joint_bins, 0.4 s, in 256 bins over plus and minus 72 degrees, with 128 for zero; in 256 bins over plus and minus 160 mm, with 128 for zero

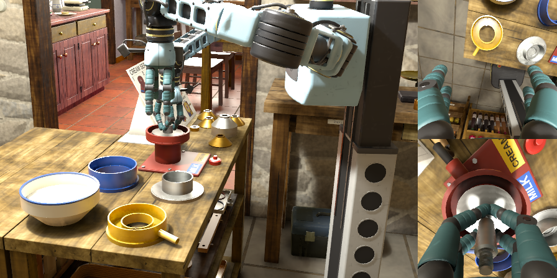R joints 87 48 -103 105 -97 73 107, 467 -179 125, 4 3 -100, -66 75 0, 0, tips 20 -2 128, 19 8 131, -19 7 129, -19 -9 130. L joints 114 62 -100 107 104 -98 135, 447 274 328, 0 0 -100, 0 -100 0, 112, tips 19 66 131, 19 -66 131, -19 -66 131, -19 66 131. Torso joints 693. Base. Camera 342 1397 631, 0 -94 -33, -100 0 2

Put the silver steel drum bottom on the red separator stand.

127 129 128 128 127 127 128 24 129 106 134 128 154 137 128 149 136 128 105 137 128 128 128 128 128 128 128 255 128 128 128 128 128 128 128 128 128 128 128 128 128 128 128 128
